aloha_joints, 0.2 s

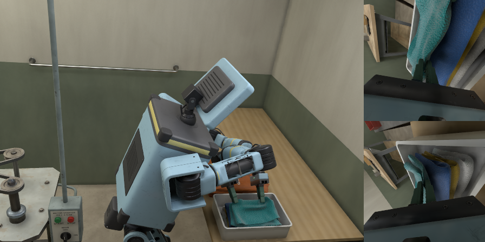R joints 120 -11 -122 106 94 -102 106, 343 -63 922, 25 -68 -69, -2 70 -71, 8. L joints 76 20 -67 93 81 -60 59, 475 -72 924, -1 -72 -70, 1 70 -72, 8. Torso joints 461. Base. Camera -261 -1187 1981, 23 85 -47, 97 -20 11
[1.325, 0.347, -1.170, 1.621, 1.410, -1.041, 1.021, 0.08, 2.086, -0.189, -2.123, 1.845, 1.634, -1.779, 1.847, 0.07, 0.461, 0.000, 0.000, 0.000]

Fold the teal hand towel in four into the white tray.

[1.321, 0.366, -1.174, 1.625, 1.413, -1.055, 1.014, 0.05, 2.067, -0.210, -2.119, 1.812, 1.626, -1.770, 1.844, 0.04, 0.461, 0.000, 0.000, 0.000]
